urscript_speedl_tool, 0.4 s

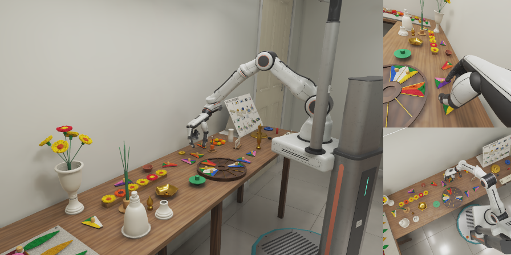R 46 585 1605, 9 95 -30, -93 -3 -36, 27, tips 21 33 177, 21 100 178, 9 61 106, -14 57 93, -30 55 85. Base. Camera 681, 0 29 96, 100 -1 0

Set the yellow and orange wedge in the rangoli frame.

speedl(in_tool([-0.140, -0.035, 0.009, 0.17, -0.12, -0.32]), a=5)
rq_move(205)
set_thumb([0.000, 0.000, 0.000])
set_index([0.000, 0.000, 0.000])
set_middle([0.000, 0.000, 0.000])
set_ring([0.000, 0.000, 0.000])
set_little([0.000, 0.000, 0.000])
set_base([0.000, 0.000, 0.000])
